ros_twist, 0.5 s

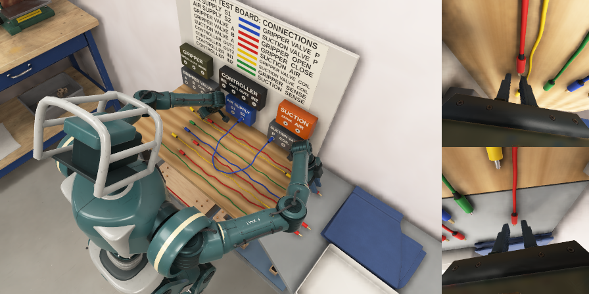R 604 -361 36, 6 -50 -87, 99 12 0, 25. L 613 254 17, 9 50 -86, -99 17 0, 19. Base. Camera -78 -468 1105, 44 40 -81, 66 -75 -1

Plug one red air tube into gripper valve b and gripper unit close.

right_twist: {linear: {x: 0.001, y: 0.000, z: -0.017}, angular: {x: 0.00, y: 0.00, z: 0.00}}
right_gripper: {position: 0.025}
left_twist: {linear: {x: -0.014, y: -0.041, z: -0.001}, angular: {x: 0.00, y: 0.00, z: 0.00}}
left_gripper: {position: 0.028}
cmd_vel: {linear: {x: 0.000, y: 0.000}, angular: {z: 0.000}}
